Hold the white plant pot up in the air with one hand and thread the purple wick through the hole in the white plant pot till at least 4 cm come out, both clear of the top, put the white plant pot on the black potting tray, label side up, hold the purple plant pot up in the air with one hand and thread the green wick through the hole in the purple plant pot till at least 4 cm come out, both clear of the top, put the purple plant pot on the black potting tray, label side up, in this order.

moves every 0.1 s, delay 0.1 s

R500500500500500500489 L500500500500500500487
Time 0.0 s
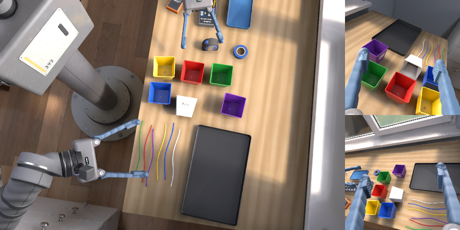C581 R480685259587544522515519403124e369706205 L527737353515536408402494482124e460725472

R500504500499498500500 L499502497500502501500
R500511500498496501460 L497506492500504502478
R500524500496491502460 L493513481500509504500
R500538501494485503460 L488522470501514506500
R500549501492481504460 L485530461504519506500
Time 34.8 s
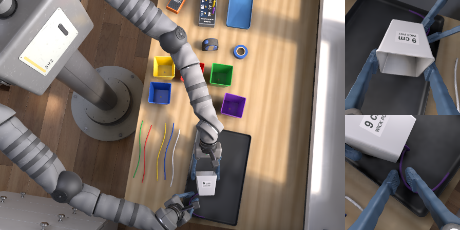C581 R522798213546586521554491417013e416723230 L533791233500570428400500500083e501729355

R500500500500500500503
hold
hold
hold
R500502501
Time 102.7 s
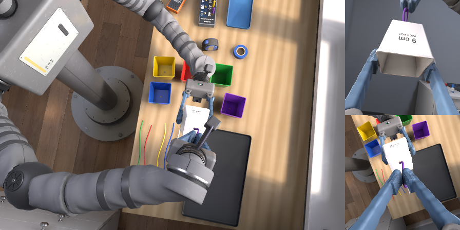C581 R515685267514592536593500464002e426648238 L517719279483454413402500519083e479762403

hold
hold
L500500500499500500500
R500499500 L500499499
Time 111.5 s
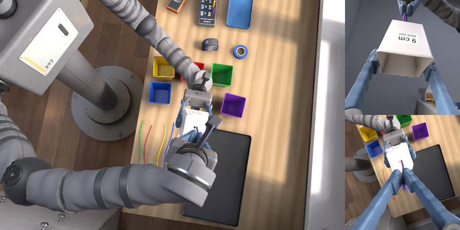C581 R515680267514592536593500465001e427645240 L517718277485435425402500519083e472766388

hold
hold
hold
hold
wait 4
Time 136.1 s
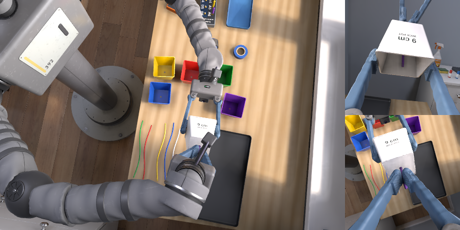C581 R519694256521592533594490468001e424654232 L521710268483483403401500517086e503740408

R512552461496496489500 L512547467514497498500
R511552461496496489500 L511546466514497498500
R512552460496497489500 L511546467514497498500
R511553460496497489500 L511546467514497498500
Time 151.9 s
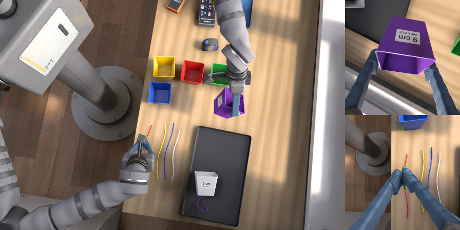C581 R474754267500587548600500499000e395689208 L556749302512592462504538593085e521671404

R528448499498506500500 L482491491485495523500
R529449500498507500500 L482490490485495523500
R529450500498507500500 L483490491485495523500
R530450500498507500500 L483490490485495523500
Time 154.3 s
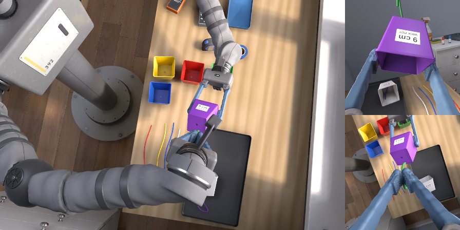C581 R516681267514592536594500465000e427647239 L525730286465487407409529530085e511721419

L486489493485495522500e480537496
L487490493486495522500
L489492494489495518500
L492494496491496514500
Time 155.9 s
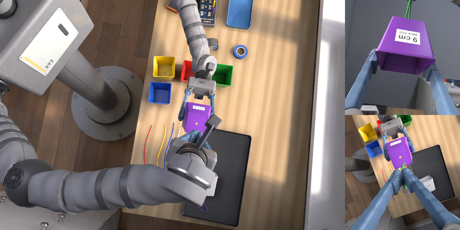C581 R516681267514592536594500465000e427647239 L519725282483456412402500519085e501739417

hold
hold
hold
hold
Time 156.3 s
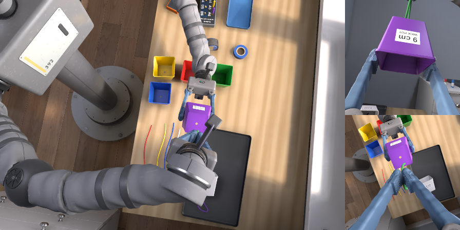C581 R516681267514592536594500465000e427647239 L519725282483456412402500519085e501739417

hold
hold
hold
hold
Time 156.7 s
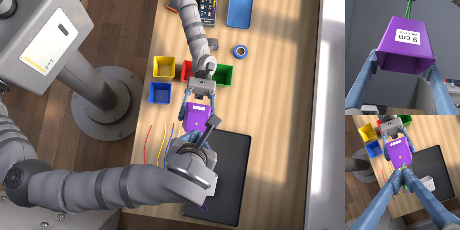C581 R516681267514592536594500465000e427647239 L519725282483456412402500519085e501739417

hold
L500500499
L500500498499501501500
L500499497
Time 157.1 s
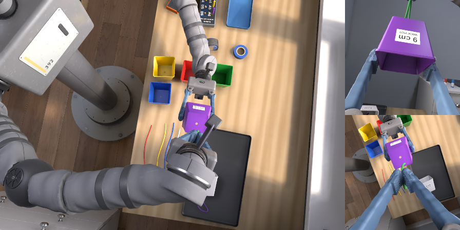C581 R516681267514592536594500465000e427647239 L519725282483456412402500519085e501739417

L500499495498502501500
L501498493497503500500
L501498491496504501500
L501497489495505501500
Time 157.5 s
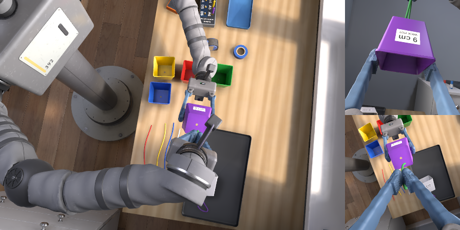C581 R516681267514592536594500465000e427647239 L519724281482455413402500520085e502739415

L501496487495505502500
L502496487495505501500
L501496488495505501500
L501498490496504501500
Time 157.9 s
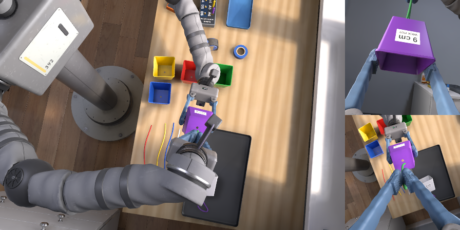C581 R516681267514592536594500465000e427647239 L520723278478450416403500526085e503740408

L500498492497504501500
L500498494
L500499496499502501500
hold
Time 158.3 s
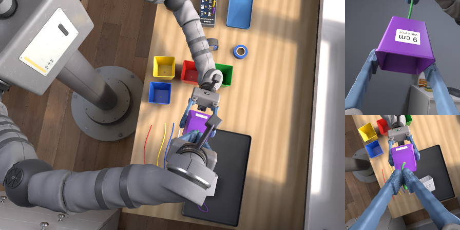C581 R516681267514592536594500465000e427647239 L520723275475446419405500530085e503740402

hold
L500499499499500500500
hold
hold
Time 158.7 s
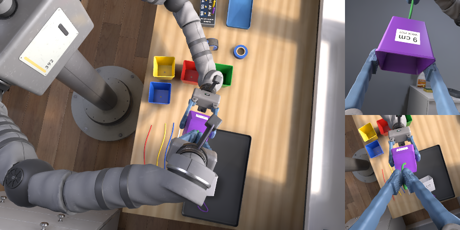C581 R516681267514592536594500465000e427647239 L520723274474446420405500531085e503740401

hold
L500498500500500500506
L500496500
L500493500
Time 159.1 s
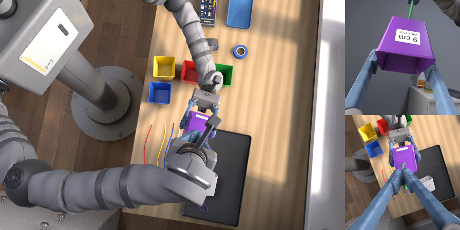C581 R516681267514592536594500465000e427647239 L520722274474445420405500531085e503741401

L500492500
L500490500
L499489499
L499488499
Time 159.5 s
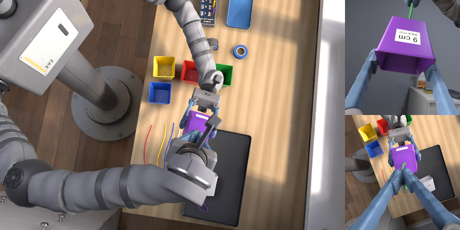C581 R516681267514592536594500465000e427647239 L520720274474445420405500531087e503740401

L498489499
L499492499
hold
L500498500
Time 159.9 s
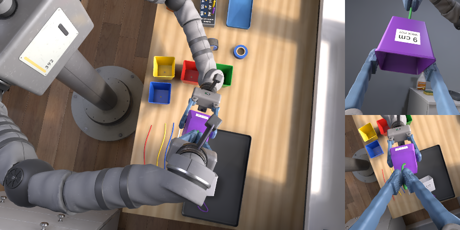C581 R516681267514592536594500465000e427647239 L519717274474446420405500531087e504739402

hold
hold
L500498500
L499496501501499500500e503495505
L499491501503497499500
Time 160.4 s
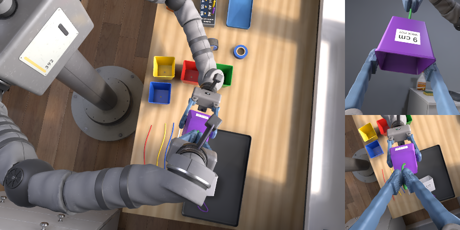C581 R516681267514592536594500465000e427647239 L519716274474445420405500531087e504739402

L498487502504496499500
L497483503506495498500
L497481503507495498500
L498480504510496497500
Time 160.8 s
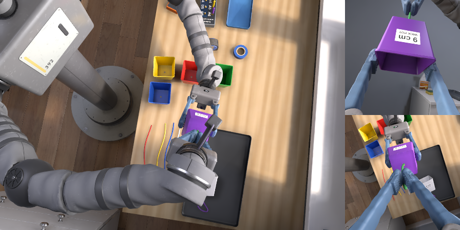C581 R516681267514592536594500465000e427647239 L519712274477449417404500527087e505737406

L498479504511498497500
L499479505513499496500
L499480505514500496500
L500482505514500496500
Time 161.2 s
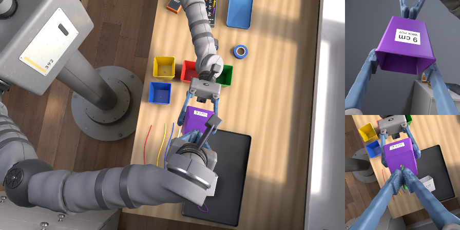C581 R516681267514592536594500465000e427647239 L518706276478460411403500524087e508730413

L500485504514500497500
L501488503512500497500
L501490503510500498500
L501493502507500498500
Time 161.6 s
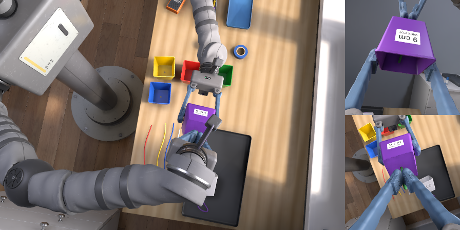C581 R516681267514592536594500465000e427647239 L518701277477474406403500524087e513718418

L500495502505500499500
hold
hold
hold
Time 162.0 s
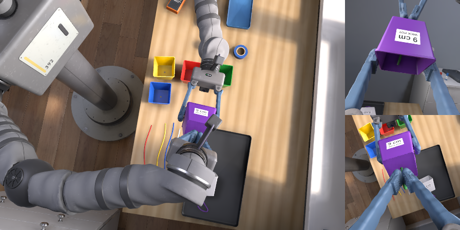C581 R516681267514592536594500465000e427647239 L518700277477479405403500524087e514712421

hold
hold
hold
hold
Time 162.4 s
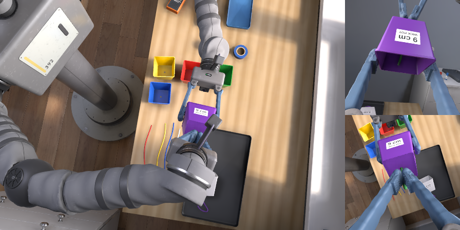C581 R516681267514592536594500465000e427647239 L518700277477479405403500524087e515712421

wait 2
R502504499 L502504500501500500500
R504509499500500499500 L504509500502500499500
R508520497499500498500 L509518500505499499500
R512530496498499496500 L513527499507499498500
R516543493497499495500 L517537499510499497500
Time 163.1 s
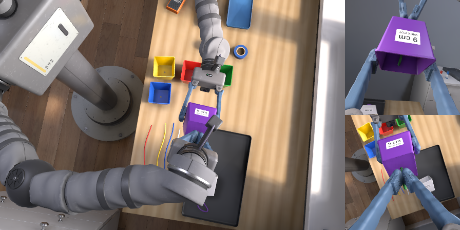C581 R517683266515592536594499465000e427648239 L519702277477481405403500524087e515711421

R520551492497498493500 L521545499512498497500e505486497
R522557492497498492500 L523550499514498497500
R524559492497498492500 L524552499515498497500
R524560491496498492500 L524553499516498497500
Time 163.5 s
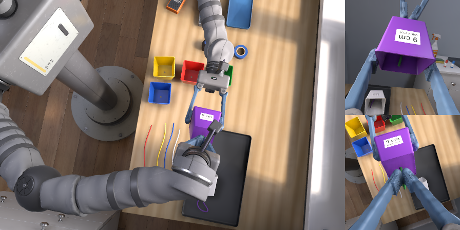C581 R522697264520592534594492467000e428656235 L525714277478492403402500522087e516708420

R524561491496498492500 L524553498515498496500
R524561491496498491500 L525553498515498497500
R523561491497498491500 L525553498515498497500
R524560490497498491500 L525552498516497497500
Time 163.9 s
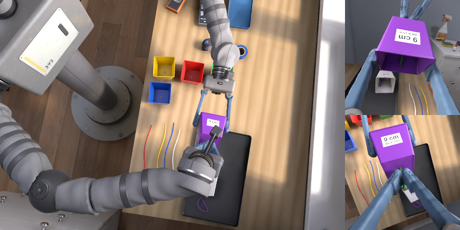C581 R529716262526591531594483469000e430667233 L532730276480508402402500521087e517705416

R524560491497498491500 L524552498516497497500
R524560490496498491500 L524551497516497497500e506489476
R523560490496498491500 L523551497515498497500e506491473
R521561490496498491500 L522551497516498497500
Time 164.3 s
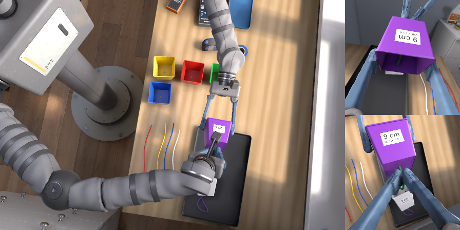C581 R537734259534590529592474472000e431679233 L540746276482524405402499518087e519703410

R519561490496498491500 L519551497517498497500
R514561491496499492500 L515550498518498496500
R509560491496499493500 L510548498518498496500
R503559493497500493500 L503546499519499496500
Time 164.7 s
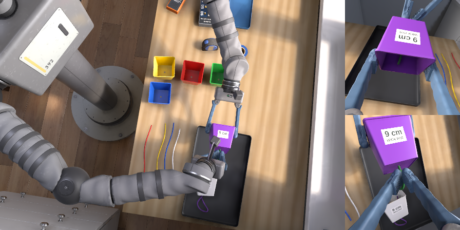C581 R543753256541587526590465476000e433691234 L546762275485540410401499517087e521701401

R497558494496501494500 L498544499520499497500
R493557495496501494500 L493542499521500497500
R490555496496501495500 L491541499521500497500
R489550496497501495500 L491537499520500496500
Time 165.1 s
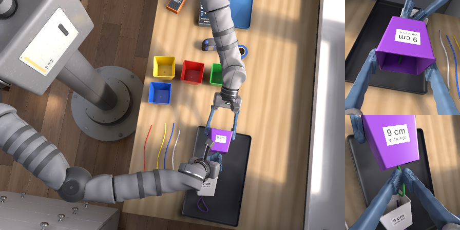C581 R543771254546586522588458477000e430702234 L546776274487558419401499516087e522696391

R490544497497501496500 L492532499517500497500
R493535498 L494525499513500497500e496484467
R495527499 L496520500e496492476
R498520500 L498516500505500499500e497499485
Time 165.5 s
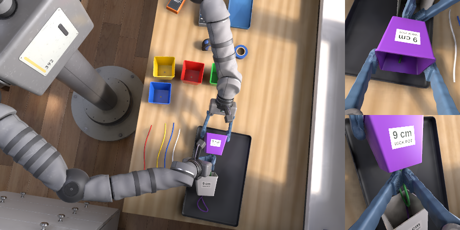C581 R540785253550584519586454478000e426710233 L543786274489572432401500516087e521691380

R499515500 L499513500e498505492
L500509500e499506497
Le500504499
hold
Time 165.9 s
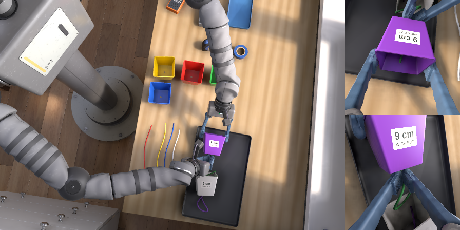C581 R540791253551584519586453478000e426713234 L543791274489575435401500516087e520691376

hold
hold
R500500500500500500520 L500500500499500500520
hold
hold
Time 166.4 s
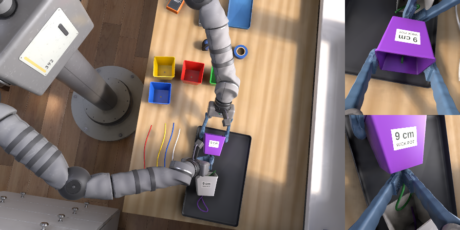C581 R540791252551584519586453477000e426713234 L543791274490575434401500516088e520691376

hold
hold
hold
R499498499 L500498502
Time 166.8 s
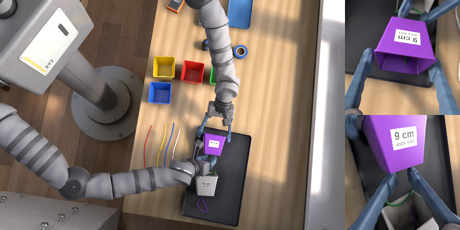C581 R540791252551584519586453478020e426713234 L543791274490574434401500516107e520692376

R496494497 L501492507
R491486494 L502481514501500499503
R483474488 L504466523501502498503
R477462485500501500515 L504451530502504497509
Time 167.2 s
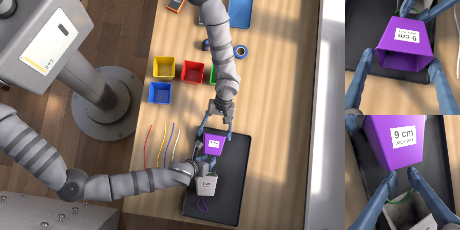C581 R538789251551584519585453477020e425712232 L543789276490575434401500515107e521690378

R474451484501503501500 L504440533503508494500e502450536
R474444486502505502536 L504434532504511492512e500452539
R476440489504507503500 L504432531505513491500e497458540
R478438491504508503540 L504436528505513491505e496467537
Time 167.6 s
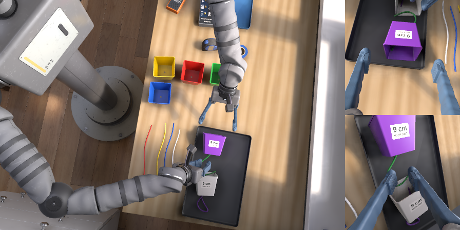C581 R531774247551584517585454474031e417704223 L544771286490577437403506523122e522676388

R480439493505508503531 L503448523504511492500e496477531
R482445494504508503518 L503463516503508494500e497487522
R486457495504506503500 L502479509502505497500e498494513
R490470497 Le499498505
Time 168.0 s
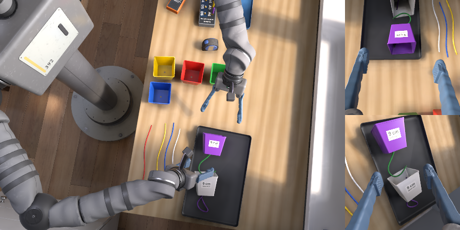C581 R525756244550585517583457465080e411694216 L545755292490580441407513534124e521667399

R495483499502502502500
hold
hold
hold
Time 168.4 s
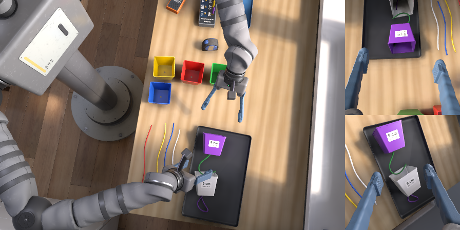C581 R523751244549585517583460462080e409689215 L545754293490581442407513535124e521666400

hold
hold
hold
hold
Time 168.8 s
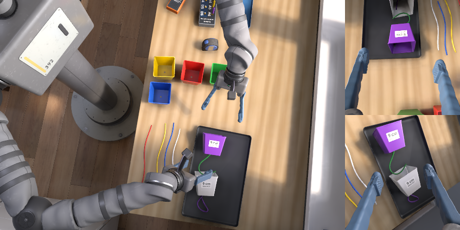C581 R523750244549585517583460462080e409689215 L546754293489581442407513535124e521666400

hold
hold
hold
hold
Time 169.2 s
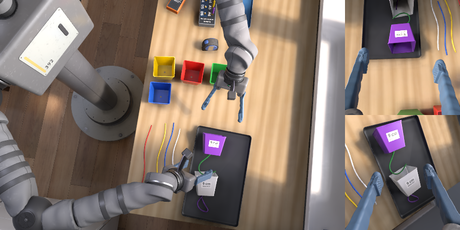C581 R523750244549585517583460462080e409689215 L546754293489581442407513535124e521666400

done
